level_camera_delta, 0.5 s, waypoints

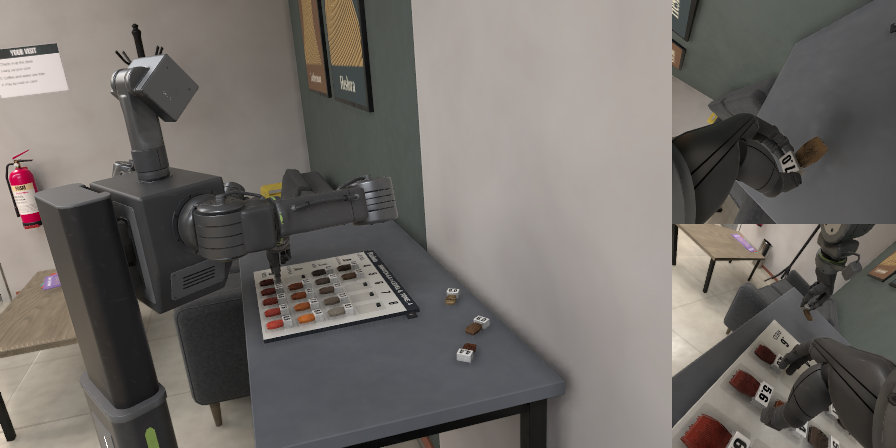R -221 551 1303, 0 100 0, -20 0 98, 52, tips 12 7 104, 20 71 105, 5 71 105, -8 34 54, -18 33 49. L -293 552 1569, 0 100 0, -44 0 -90, 22, tips 12 -20 104, 20 -55 105, 5 -55 105, -9 -36 47, -18 -36 43. Base. Camera 602, -4 31 95, 99 11 0

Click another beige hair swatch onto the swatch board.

R501500499500500500499t500501500i500501500m500500500r500499501l500500500 L501499499500500500485t503477492i498512496m500511495r500500500l500500500 B505517476
